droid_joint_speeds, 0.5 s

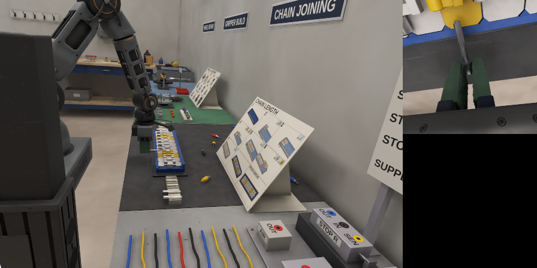R joints 58 28 131 -1 21 31, 235 -284 53, -1 0 -100, -100 -3 1, 10. Torso joints 581. Base. Camera -705 -313 456, 93 -18 -33, -17 -98 8

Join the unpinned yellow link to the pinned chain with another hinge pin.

[-0.02, 0.11, -0.13, 0.00, 0.02, 0.02, 0.99, 0.000, 0.000, 0.000, 0.000]
